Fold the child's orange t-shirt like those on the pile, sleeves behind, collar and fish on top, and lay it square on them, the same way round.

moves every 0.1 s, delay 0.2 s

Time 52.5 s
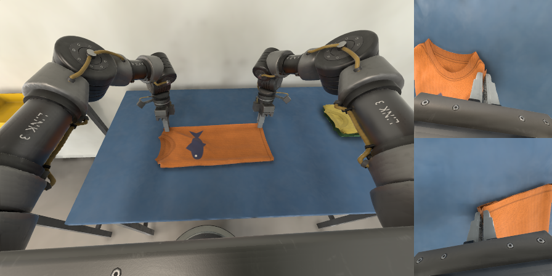C553 R563636370501597475505475403004e578542332 L455636364501597474495526597005e436542325 E497553

R500500500499500500500
hold
hold
hold
hold
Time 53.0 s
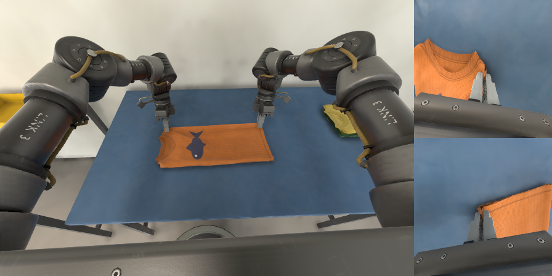C553 R563636370501597474505474404004e577542333 L455636364501597474495526597005e436542326 E497553

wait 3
R500499501501500500516 L500499501501500500516
R500499502502500500530 L500499502502500500530
R500498504504500500500 L500498504503500500500
R500498506505500500530 L500498506504500500522
R500497508505500500500 L499497508505500500500
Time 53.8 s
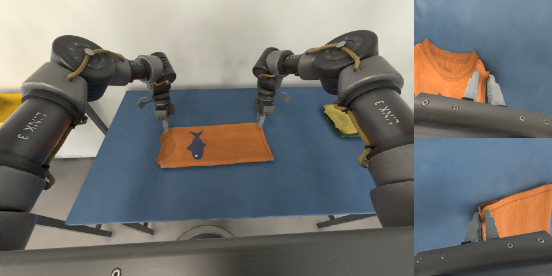C553 R563636371501597476505476403017e578542332 L455636364501597476495524597026e435542325 E497553

R499496508505500501506 L499496508505500500505
R500493508506500501500 L499493507506500500500
R500489506507500500505 L500489506507500500505
R500484504507500500500 L500484505508500500500
R499480502508500500500 L501480502508500500500
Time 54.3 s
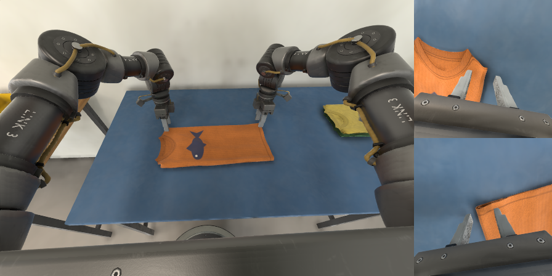C553 R563634375501599485505485401050e583539331 L455634368501599485495515599050e432540325 E497553

R499476499508500501500 L500476500508500500500
R500474497507500501500 L500474497507500501500
R501475496505500500500 L500474496505500501500
R501478496503500500500 L500477495503500500500
R500486497 L499487497
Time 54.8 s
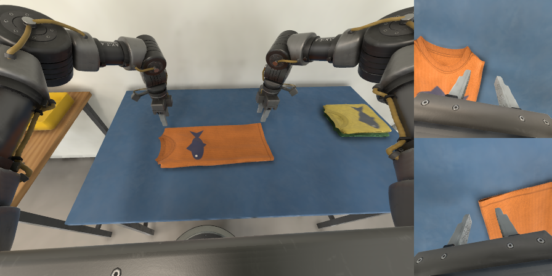C553 R563623375500600498505498400050e593531328 L455623368500600498495502600050e423530323 E497553

L499495499
R499500500500500500500
hold
hold
B500500495
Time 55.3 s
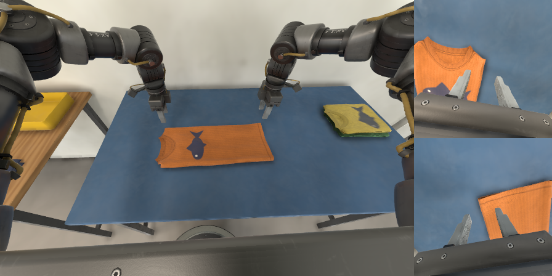C553 R563618374500600500505500400050e596527326 L455618367500600500495500600050e420526321 E497553

B500500481
R501500500 L501500500 B500500462
R504500500 L504500500 B500500446
B500500441
R503500499 B500500444
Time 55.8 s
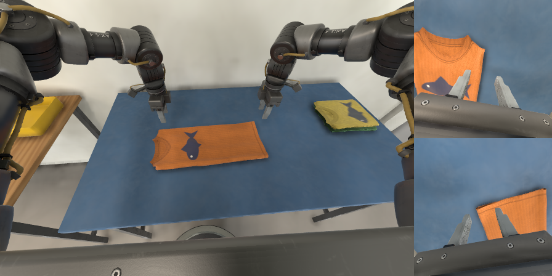C553 R564618374500600500505500400050e594527328 L455618368501600500495500600050e419526320 E497553

B500500457
R497499499 B500500477
R496499500 L496500500
R496499501 L496500500
hold
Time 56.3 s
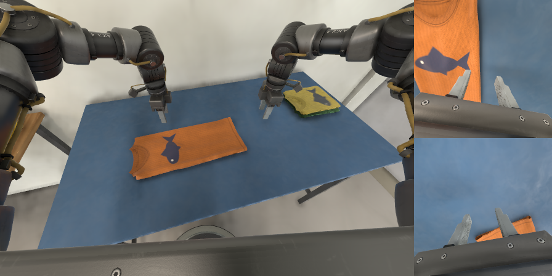C553 R563618374500600500505500400050e595527326 L455618368500600500495500600050e420526321 E497553

R500500500
hold
hold
hold
R498500499500499500500 L500500500500501500500
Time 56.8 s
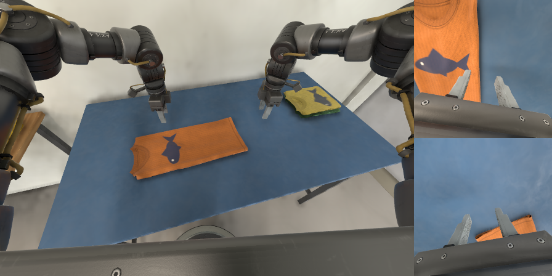C553 R563618374500600500505500400050e595527326 L455618367500600500495500600050e420526321 E497553

R497500497500498500500
R495500495500496500500 L502500500500503500500
R493499492500494500500 L502501500500504500500
R489499490500492500500 L503501500500506500500
R486500488500491500500 L503501499500507500500
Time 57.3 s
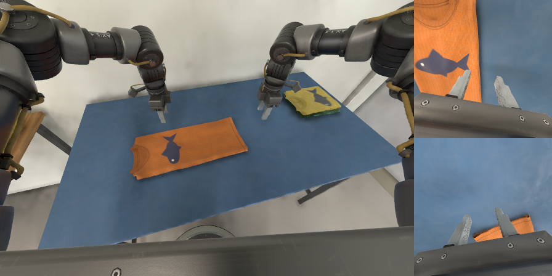C553 R562618373500600500509500400050e595527326 L455618368500600500498500600050e420526321 E497553

R483501485500489500500 L504501500500509500500
R482500484500487500503 L505502500500509500503
R480500482500485500500 L506502500500510500500
R478500481500484500500 L506502500500511500500
R476501480500483500500 L506502500501513500500
